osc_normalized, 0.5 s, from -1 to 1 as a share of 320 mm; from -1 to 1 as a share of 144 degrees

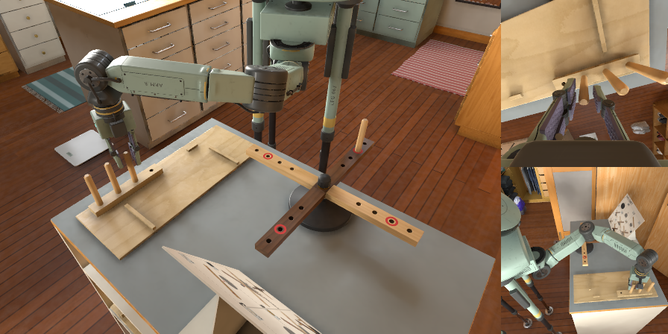R 665 -345 109, 0 0 -100, 74 -67 0, 30. Base. Camera 1224 161 685, -71 -22 -67, -27 96 -2

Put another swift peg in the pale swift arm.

[0.000, 0.001, -0.002, 0.000, 0.000, 0.000, 0.87, 0.000, 0.000, 0.000]
